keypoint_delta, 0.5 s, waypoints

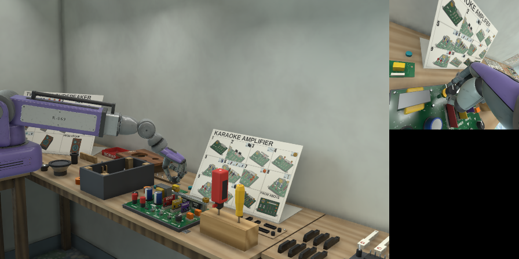R -62 533 1611, 0 100 0, 99 0 11, 14, tips 15 31 121, 25 61 122, 6 59 122, -8 29 64, -17 31 56. Base. Camera 646, 1 21 98, 100 -3 0

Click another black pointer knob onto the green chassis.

R490509375513499499486499499t505527488i497485495m499487494r500500499l501500501 B500500500
